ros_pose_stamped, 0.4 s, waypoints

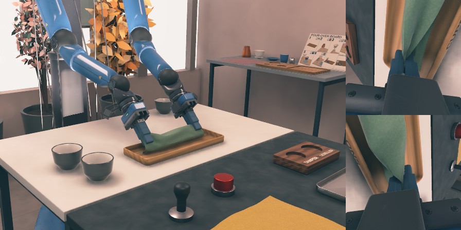R 687 -121 886, 71 2 -71, 71 2 71, 7. L 680 104 886, 70 2 -71, -71 -2 -70, 6. Base. Camera 1643 -837 1316, -73 63 -27, 65 76 2
right_pose: {position: {x: 0.6870, y: -0.1212, z: 0.8861}, orientation: {x: 0.644, y: 0.662, z: 0.275, w: 0.267}}
right_gripper: {position: 0.0067}
left_pose: {position: {x: 0.6804, y: 0.1042, z: 0.8856}, orientation: {x: -0.662, y: 0.646, z: -0.264, w: 0.273}}
left_gripper: {position: 0.0064}
base: {forward: 0.0000, left: 0.0000, turn_left: 0.000}

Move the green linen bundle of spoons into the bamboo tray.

right_pose: {position: {x: 0.7107, y: -0.1216, z: 0.8702}, orientation: {x: 0.645, y: 0.661, z: 0.275, w: 0.267}}
right_gripper: {position: 0.0054}
left_pose: {position: {x: 0.7036, y: 0.1051, z: 0.8696}, orientation: {x: -0.662, y: 0.645, z: -0.265, w: 0.274}}
left_gripper: {position: 0.0070}
base: {forward: -0.0003, left: -0.0003, turn_left: 0.000}
